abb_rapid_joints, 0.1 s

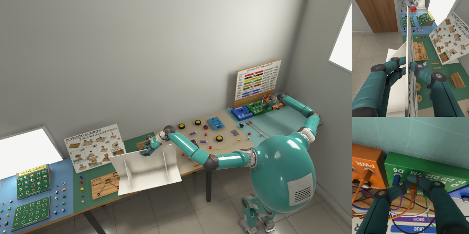R joints 64 74 -29 86 69 -66 -83, 662 -403 876, 55 7 -83, -26 96 -9, 0, tips 0 -4 143, 12 1 143, -12 16 147. L joints 81 134 -54 72 -103 73 -39, 287 850 1216, 15 77 -62, 98 -18 2, 0, tips 0 5 145, 12 -11 145, -12 -6 145. Torso joints 400. Base. Camera -691 878 2305, 73 -20 -66, -33 -94 -8
T_ROB_R: MoveAbsJ [64.3,73.8,-28.7,86.2,69.4,-65.6,-83.2], vmax, fine, tool0;
T_ROB_R: g_MoveTo 0.0;
T_ROB_R: Set_thumb [0.0,-3.9,143.3];
T_ROB_R: Set_index [11.5,0.7,143.4];
T_ROB_R: Set_middle [-11.5,15.8,146.5];
T_ROB_L: MoveAbsJ [81.0,134.3,-54.1,72.5,-103.3,73.1,-39.1], vmax, fine, tool0;
T_ROB_L: g_MoveTo 0.0;
T_ROB_L: Set_thumb [0.0,5.2,144.5];
T_ROB_L: Set_index [11.5,-10.5,145.4];
T_ROB_L: Set_middle [-11.5,-6.5,145.2];
Set_torso [399.8];
Set_base [0.0,0.0,0.0];

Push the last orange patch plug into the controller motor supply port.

T_ROB_R: MoveAbsJ [63.8,73.4,-29.1,85.6,69.3,-65.1,-83.6], vmax, fine, tool0;
T_ROB_R: g_MoveTo 0.4;
T_ROB_R: Set_thumb [0.0,20.5,127.3];
T_ROB_R: Set_index [11.5,-15.8,133.8];
T_ROB_R: Set_middle [-11.5,-11.7,133.5];
T_ROB_L: MoveAbsJ [80.8,134.3,-53.6,72.5,-103.5,73.5,-39.1], vmax, fine, tool0;
T_ROB_L: Set_thumb [0.0,-20.7,127.6];
T_ROB_L: Set_index [11.5,10.5,134.5];
T_ROB_L: Set_middle [-11.5,20.6,128.1];
Set_base [0.1,0.0,0.0];
